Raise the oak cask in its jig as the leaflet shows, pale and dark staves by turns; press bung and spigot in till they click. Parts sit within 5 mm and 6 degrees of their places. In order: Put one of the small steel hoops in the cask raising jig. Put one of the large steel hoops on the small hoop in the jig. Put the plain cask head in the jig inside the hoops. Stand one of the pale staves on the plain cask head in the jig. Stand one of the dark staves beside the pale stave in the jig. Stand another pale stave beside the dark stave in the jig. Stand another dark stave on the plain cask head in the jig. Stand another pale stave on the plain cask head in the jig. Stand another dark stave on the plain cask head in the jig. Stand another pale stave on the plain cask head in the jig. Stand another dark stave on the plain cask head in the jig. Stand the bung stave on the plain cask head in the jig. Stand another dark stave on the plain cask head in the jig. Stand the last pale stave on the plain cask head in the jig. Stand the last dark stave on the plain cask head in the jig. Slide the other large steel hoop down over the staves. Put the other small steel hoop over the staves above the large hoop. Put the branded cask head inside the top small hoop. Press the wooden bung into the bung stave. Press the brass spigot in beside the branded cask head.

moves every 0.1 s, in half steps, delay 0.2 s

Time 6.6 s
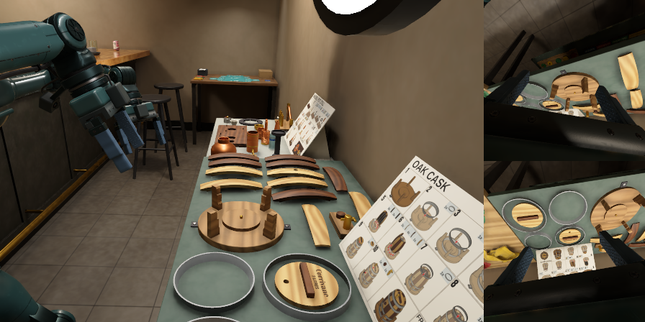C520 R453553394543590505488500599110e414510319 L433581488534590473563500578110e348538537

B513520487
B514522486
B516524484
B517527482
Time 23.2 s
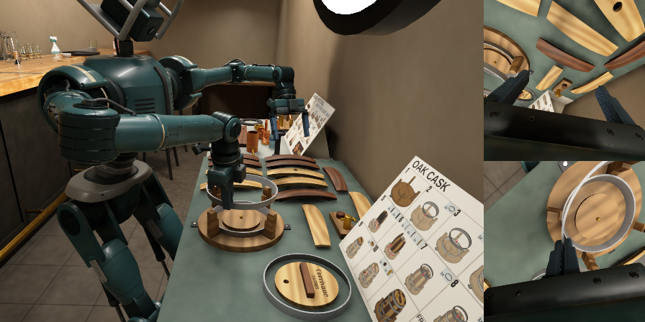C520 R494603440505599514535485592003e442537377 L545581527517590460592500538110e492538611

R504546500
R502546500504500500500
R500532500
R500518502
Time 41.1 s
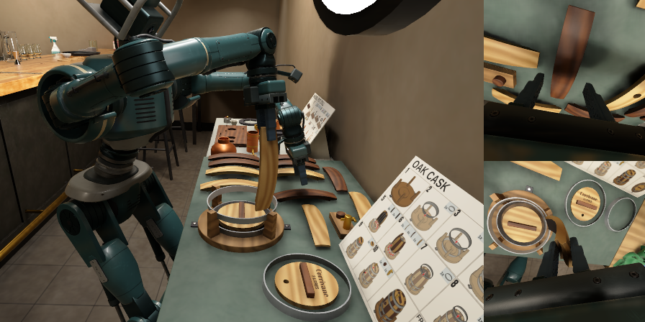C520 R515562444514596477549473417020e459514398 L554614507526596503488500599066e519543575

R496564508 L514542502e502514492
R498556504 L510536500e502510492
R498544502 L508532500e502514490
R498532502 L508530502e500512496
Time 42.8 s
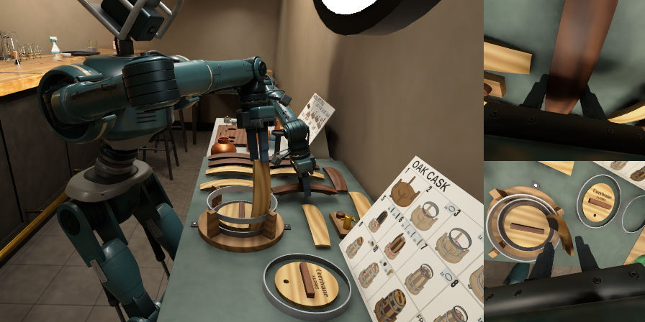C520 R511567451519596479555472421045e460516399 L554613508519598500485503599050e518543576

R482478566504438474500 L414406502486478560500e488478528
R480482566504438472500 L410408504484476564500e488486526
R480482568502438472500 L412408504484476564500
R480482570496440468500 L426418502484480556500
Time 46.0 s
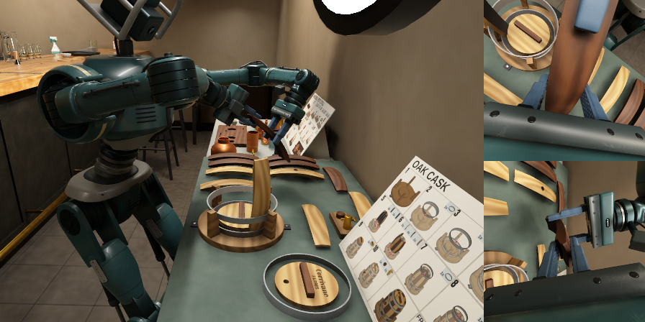C520 R512563504575555537549416524020e469521410 L524578509451584476457501590060e513537587

L502494502
L520468508
R504498496500502500500 L538438516
R526494476496512510500 L542430520
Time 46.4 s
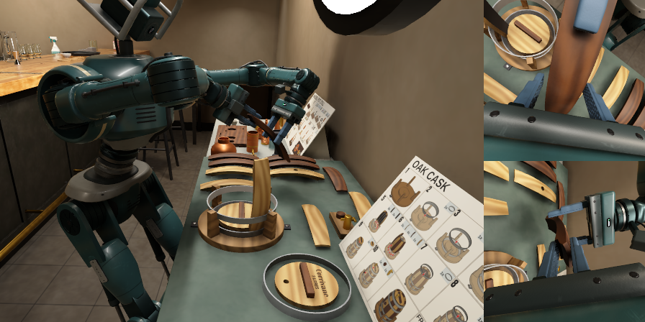C520 R512563504575555537549416524020e469520410 L527573510451584476457501590066e513536586

R552490452494524522500 L538442512502498500500
R568486434494534530500 L534488480508484496500
R572482422492538532500 L530536446516468490500
R568482412494542536500 L532566424522456486500e518496454
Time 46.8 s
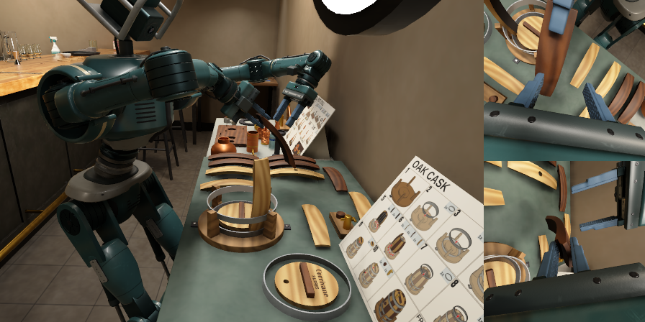C520 R525561493570569518567428516020e467517410 L535566509455586475449498586066e515532582

R557484406496544538500 L536576414524448484500
R535488400500546540500 L540578410524446482500
R515488398504546538500 L540578412524446482500
R491490402506548532500 L540576414524446482500
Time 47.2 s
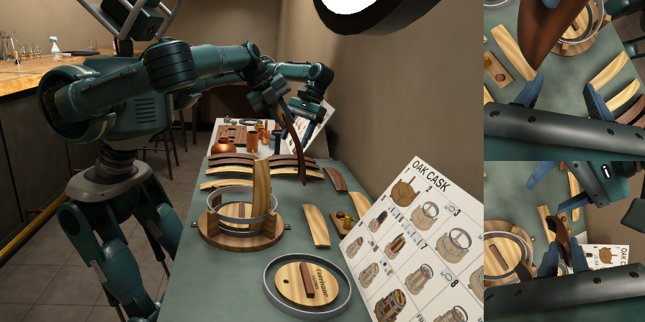C520 R535558472548588496587452490020e467514412 L544582490474594478420492560066e520532569

R468494410506550528500 L538574414524446482500
R460496426506544522500 L536576414524446482500e505510384
R462498444504534516500 L536574416524448482500e495516372
R476500470502520508500 L532562428520456484500e485518384
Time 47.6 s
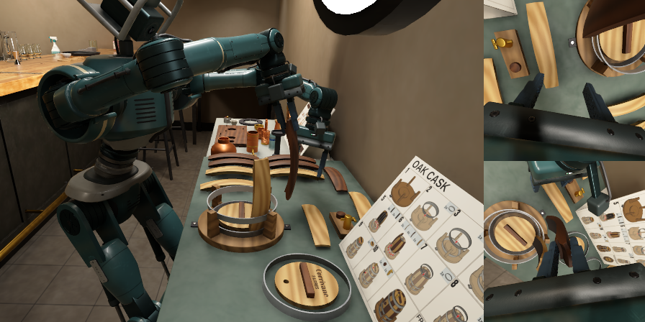C520 R530556455528595488587470461020e464513406 L551596474490599488404493527066e523534547

L524548444516466486500e479522406
R500500502 L514526470508480492500
hold
hold
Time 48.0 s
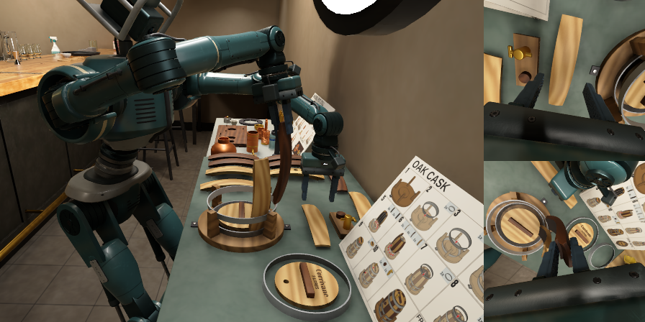C520 R527556451523596487584473453020e463513404 L557607462500600499400500501066e520539526

hold
R482518506e494498492 L502522506
R466538510500502500500 L502544512
R472554508 L500554514
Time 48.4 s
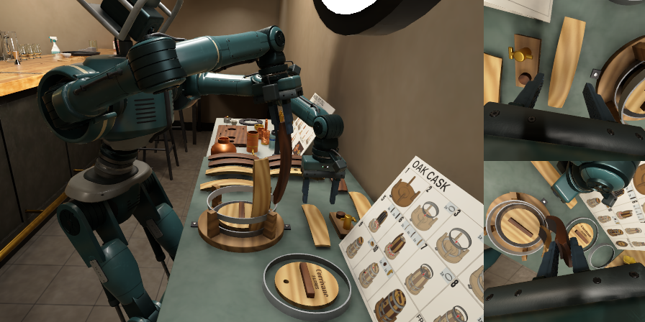C520 R525559452524596487584473453020e462513404 L557610463500600499400500500066e520540526

R484564506500500502500 L498554514
R492562504 L500548508
R494556502 L500540504
R496544500 L500536500
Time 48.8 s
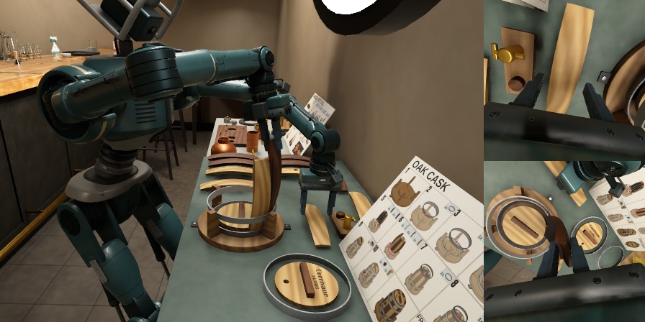C520 R521573453523596487584474453020e462518401 L557621465500600499400500500066e520546528

R496532500 L500532500
R498520500 L498522500
R500512500500500500516 L500510500500498500460
L500504500500498500460
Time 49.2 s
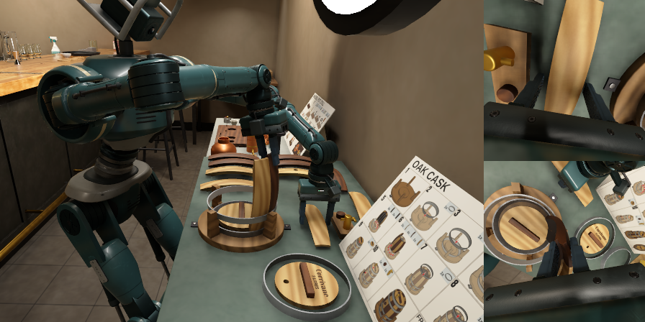C520 R521579453523596487584474453020e463521400 L557627465500600499400500500066e519550527

L500500498500500500460
L500500500500500500460
L500500500500500500490
L500498500500500500490
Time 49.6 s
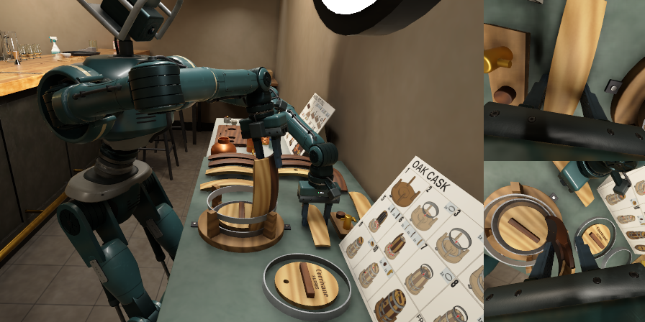C520 R521579453523596487584474453036e463522400 L557628465500600499400500499050e519550526

R498494500 L500492500500500500490
R492464504 L498458502e506468512
R482434512500498500510 L494424506496502502500e512448532
R474430526502484498500 L476414524484510506500e522448582
R472438538506470494500e492486498 L456422544470516512500e521458626
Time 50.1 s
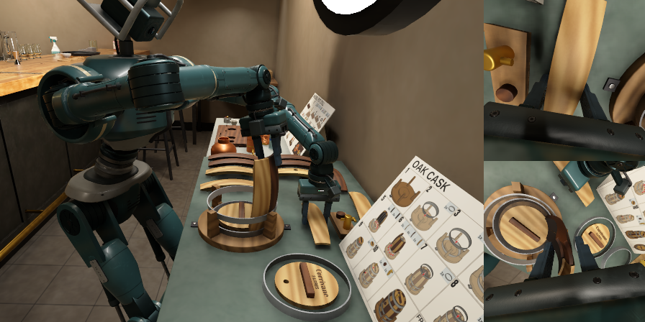C520 R520574453523596487584474453037e462518400 L557621465500600499400500500050e521544529

R470450550508456492500e484484488 L438432560460522516500
R466464556510444490500 L424440568454528520500
R464468560510440488500 L416442574448530520500
R464470562508440486500 L414442578446530522500
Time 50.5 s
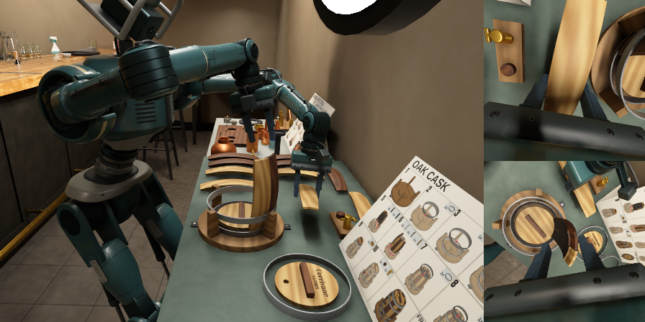C520 R513561463530595498592471476046e459514398 L546605475490596475401494515050e522539561

R466470564506440484500 L414440580448530522500
R466468562506440482500 L416440580448530522500
R464468562506442478500 L416440580448532522500
R464468562506444472500 L416438582448532520500
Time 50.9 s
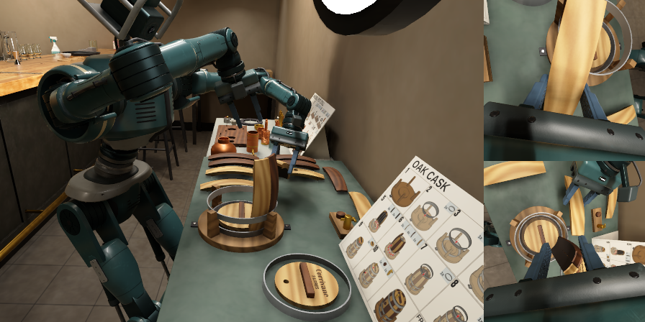C520 R505554477536591520590460517046e458516396 L527592492469577445409491540050e509545593

R466470564506444470500 L424444574452528518500
R470474564504446472500 L440454562462522516500
R484494560504458478500 L464472538476514510500
R498516554504472484500e520514518 L486488516
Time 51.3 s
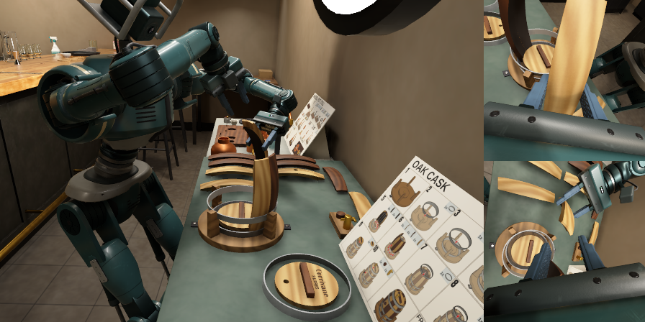C520 R497547490542581541565442550046e459518396 L509580509447549431420499560050e494546609

R504520534502486492500 L498498502498502502500
R502508512500494498500 L500500500
hold
R500500498
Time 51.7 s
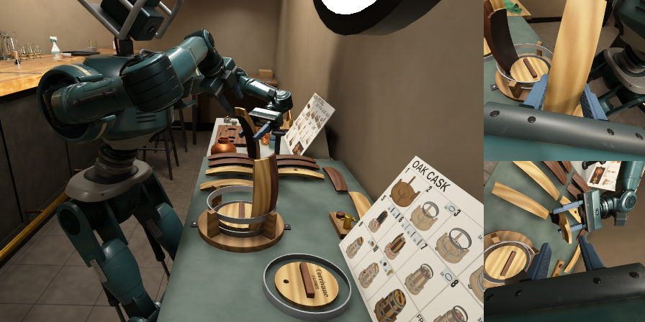C520 R496549500541576550548435559046e462520399 L506577512442542430423501564050e493546610

hold
hold
R512518516
R522534530
R522538530
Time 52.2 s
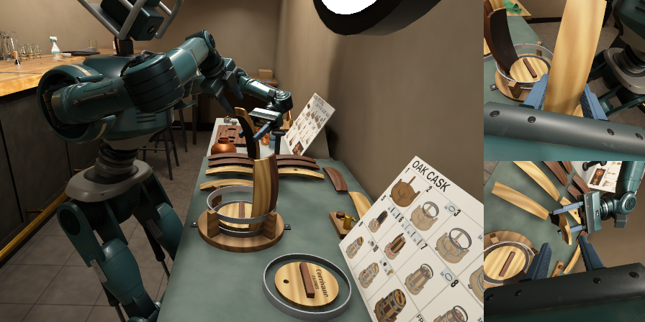C520 R496550500541576550548435559046e463521400 L506577512442542430423501564050e493546610

R518530522
R516526518
R512524516502502500460
R508514510500502500460
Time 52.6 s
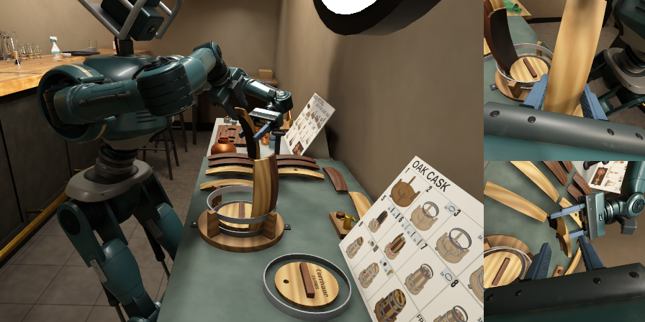C520 R500557506541576550548436559046e467524405 L506577512443542430423501564050e493546610

R502504504500500498460
R500500500500500498464
R500500498500500500500
hold
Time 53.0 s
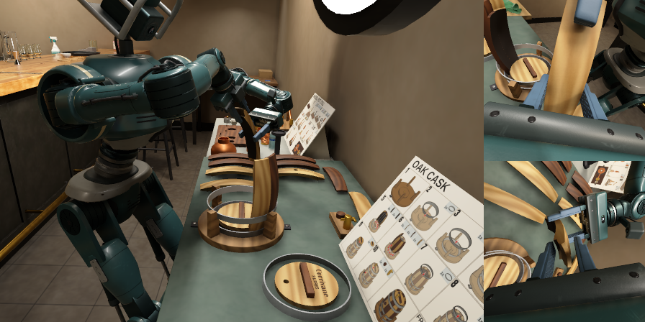C520 R502560508541576550548435559021e468525406 L506577512443542430423501564050e493546610

L500500500500500500516
hold
hold
hold
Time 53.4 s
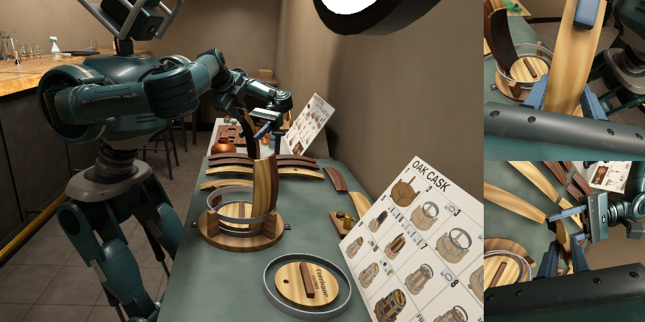C520 R502560508541576550548435559020e468525406 L506577512443542430423501563056e493546610

L504498504
L524484528
R506498496500502502500 L548472556500502498497
R534496484496514506500 L562486578506510486500
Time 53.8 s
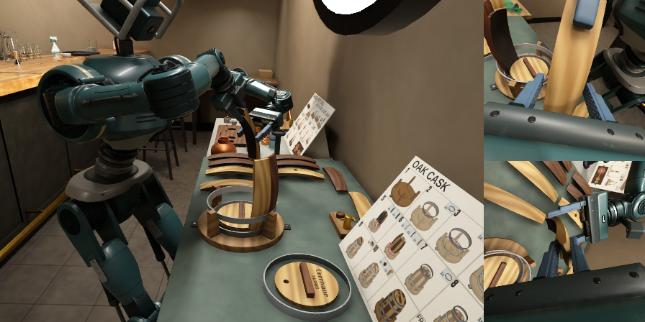C520 R502560508541576550548435559020e468525406 L507576513442542430423501564066e492546611

R568492466490526512500 L566512590512520472500
R590490450486536518500 L564540592520530460500e516492490
R598490439484544520500 L562560590524536452500e516492488
R592490422484548522500 L564568590526540446500e514492490
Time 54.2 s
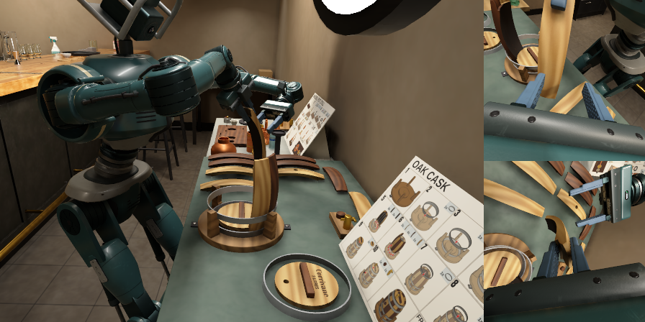C520 R512559503542582540560442555020e469522410 L520576531443554438430507571063e493544611

R576490408486550524500 L564570590526540446500e506498494
R547492394490554524500 L566568590526540446500e498500502
R519492386494558522500 L566568592526540444500
R497494398496552518500 L568564590526540444500
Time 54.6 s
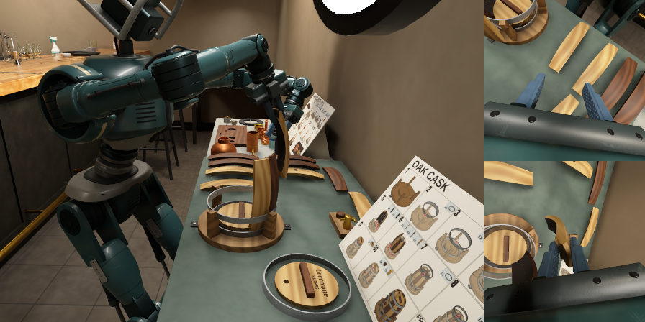C520 R531557485536592515586461533020e470517414 L534590550457583466457514589063e494544610

R486498424496538512500 L568560586526540446500
R488500458498520506500 L562552576522534454500
L548542558518526464500
L526522532510516478500
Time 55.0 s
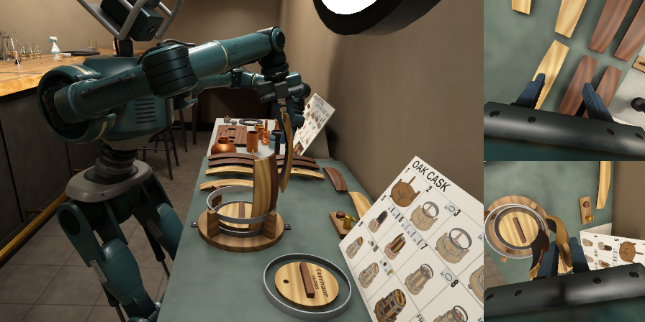C520 R530556465527596501596473503020e466516408 L548603570488599492489506599063e490544613

R500500502498500500500
hold
R502500500500500500500
hold
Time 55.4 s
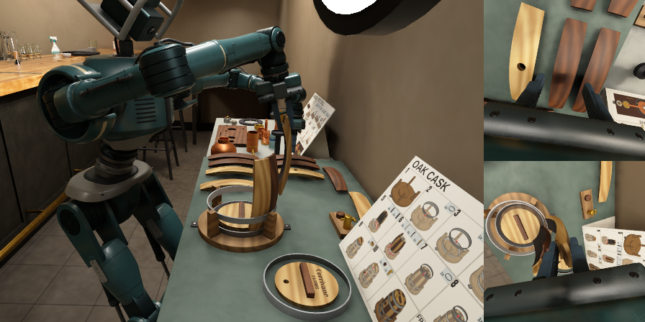C520 R530557465527596500596473502020e466515409 L553607576500600499499501600063e488544614

R496502500 L502504500
R480516496 L510522500
R466534492 L518542500
R470554492500502500500 L520552502
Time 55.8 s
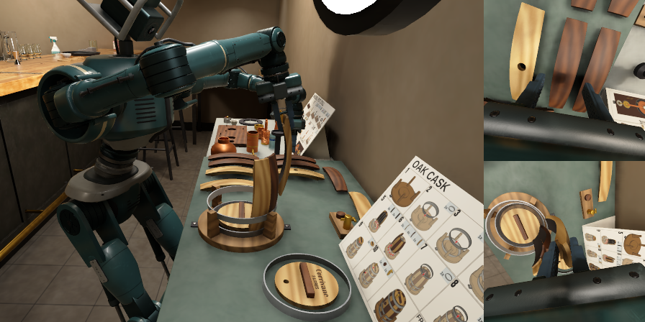C520 R529557465527596500596473502020e466516407 L553608576500600499499501600063e489544613

R484564496 L518552500
R492564498 L512546500
R494554498 L506538500500502498500
R496542498 L502534500
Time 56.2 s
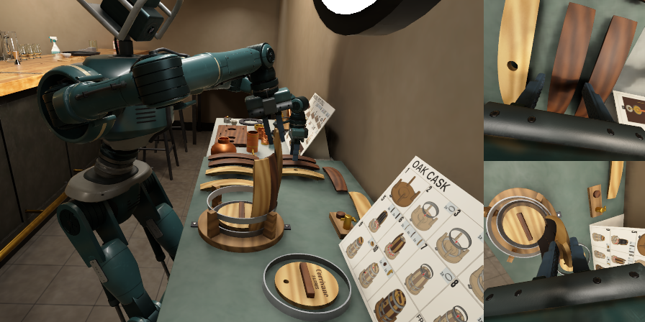C520 R524571463527596500596473501020e465522402 L558620576500600499499501600063e493547610

R498534498 L500532500
R498522498 L500522500
R500512500500500500516 L498512500500500500460
L500504500500500500460
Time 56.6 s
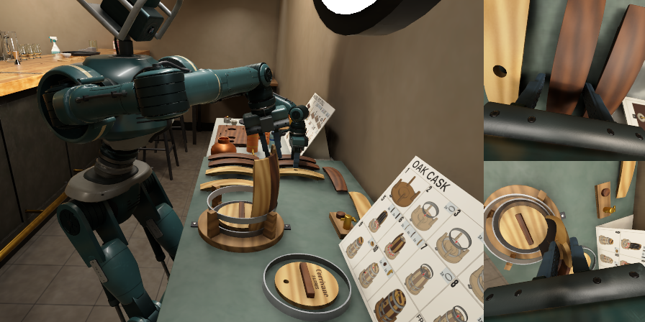C520 R523579463526596500596474501020e465526401 L558627576501600499500501600063e494549609

L500500500500500500460
L500498500500500500460
R498492500 L500492500500498500490
R488460500e492470500 L500462500500498500490
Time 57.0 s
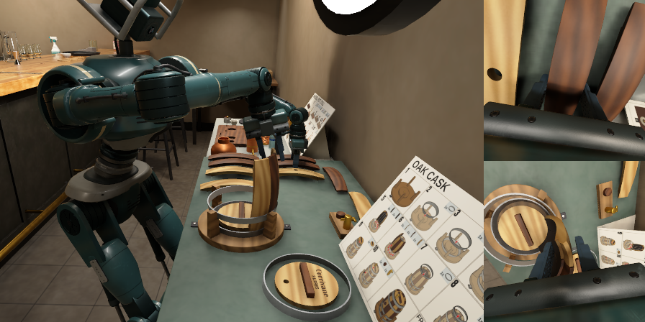C520 R523579463527596500596473501036e465526401 L558628576501600499500501600049e494549609

R478426504500496496510e484456496 L496430494498498502490
R474420526506482484500 L484410474494488512500
R478434550514466472500 L470408448490478522500e510484494
R484448566518454462500 L460416424486468532500e518484486
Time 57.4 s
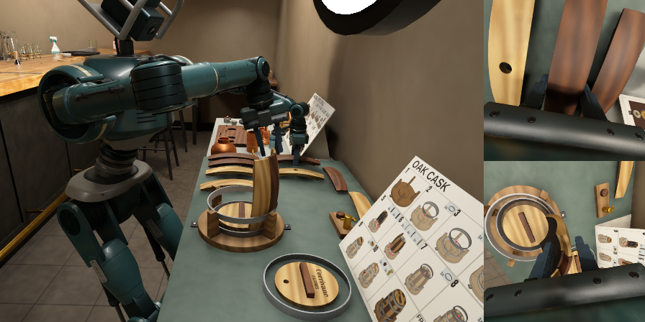C520 R520569464529596501596471504042e462519399 L557617575499600498497502600049e493547610

R484460572518450458500 L452430410484462536500
R484464574520448458500 L449434404482460540500
R482464576520448458500 L449434404482460540500
R484464578520448458500 L451432402482460540500
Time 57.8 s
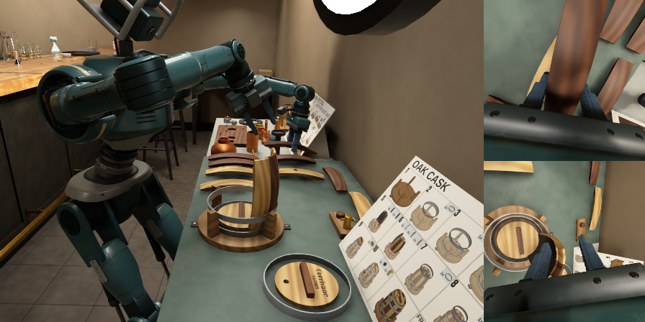C520 R515557481551579532573440531046e458522394 L546598555475595481468510594049e497544607

R486470578520450460500 L451432404482460540500
R500488574516462470500 L453430404480458540500
R512506564510476480500 L455432406480460540500e506490496
R512508538504488490500 L462442420484466534500e502490498
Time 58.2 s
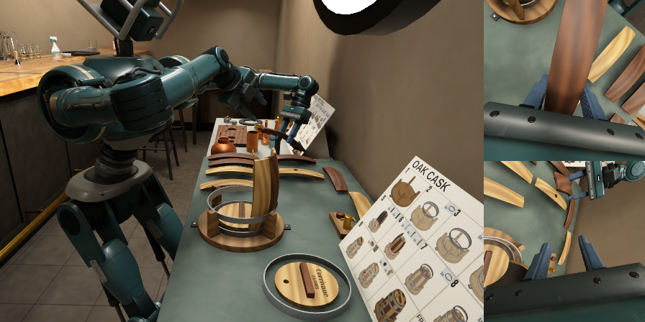C520 R513551497554557561540418541046e460530393 L535583534458580458438508578049e500544604

L472456438488474524500
L484476466492486514500
L496492488
hold
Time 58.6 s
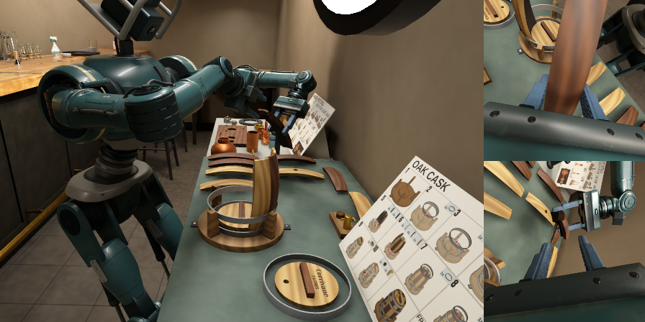C520 R514552502554554565533416542046e462533395 L529573521453568443424502565049e501543604

hold
R514510518500500502500
R528518536498500502500
R530520538498500502500
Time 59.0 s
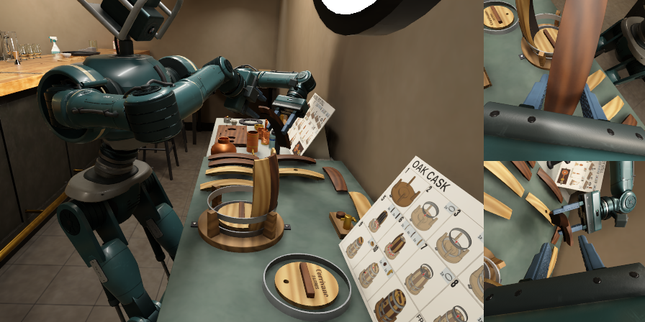C520 R514552502554554565534416542046e463533397 L529573520453566442423501564049e501543603

R524518528498500502500
R518518522
R516516520500500500460
R510510512500500500460
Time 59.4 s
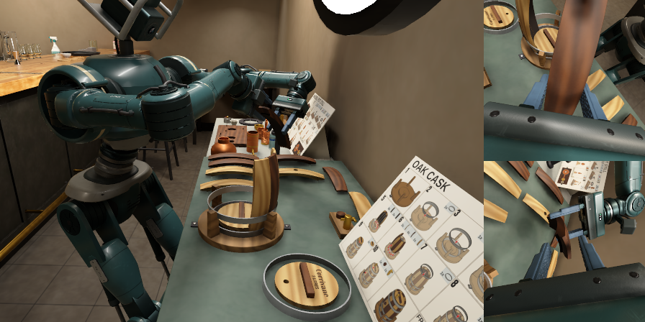C520 R520556510552556565535417543046e468534404 L529573520453566442423501564049e501543603

R504504504500500500460
R500500498500500500466
hold
hold
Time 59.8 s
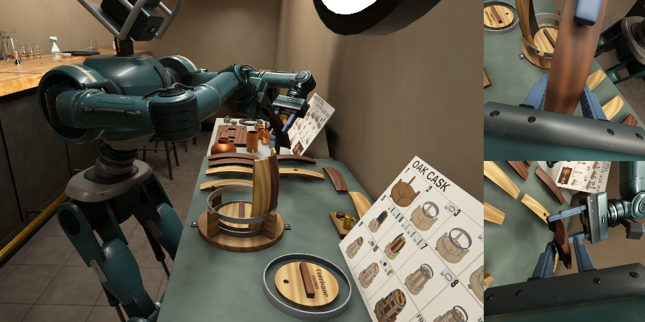C520 R522558512552556565535417543021e469535406 L529573520453566442423501564049e501543603

L500500502500500500517
hold
hold
hold
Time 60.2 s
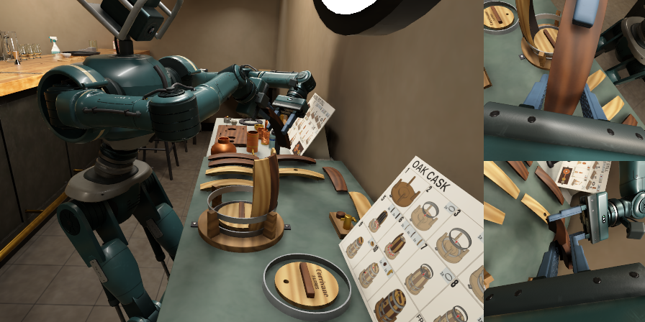C520 R522558512552556565535417543020e469535406 L529573520453566442423501564056e501543604

L502496502
L520474522
R502498496498502500500 L532456542502502498500
R514496476488508512500 L508478540504514494500
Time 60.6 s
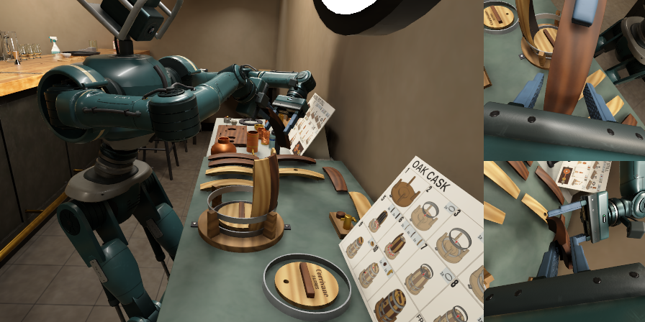C520 R522558512552556565535417543020e469535406 L530572521453566442423501564066e501543603

R524494450476514524500 L472518526506528490500
R526492430468518534500 L440556508508536486500
R522490416464524540500 L420582494508542484500
R510492408464526542500 L412592488508544484500
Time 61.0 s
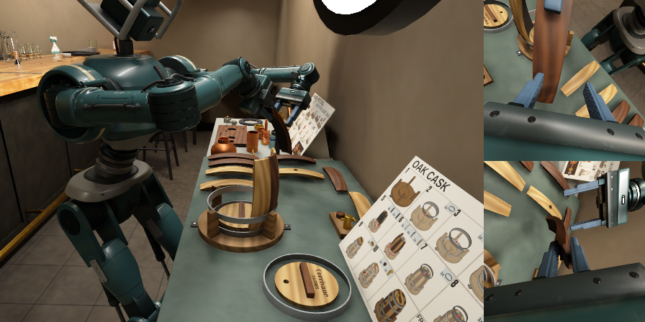C520 R526557502547574549552432552020e469526408 L527573528449572454436504577066e500543604

R499496406466528540500 L412594486510544482500
R488498418472524534500 L416592486510544482500
R484500436480520526500 L418588488508544484500
R490500464490512514500 L430574490506536486500e518514476
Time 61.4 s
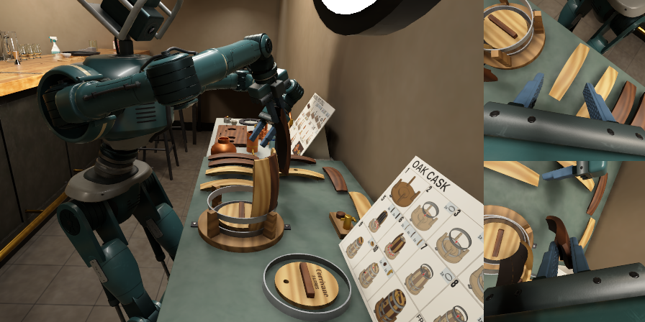C520 R527556485530593522576462553020e468517411 L510592525447581475462504592066e501547603

L446558492506528490500
L470532494504516494500
L490510498
hold
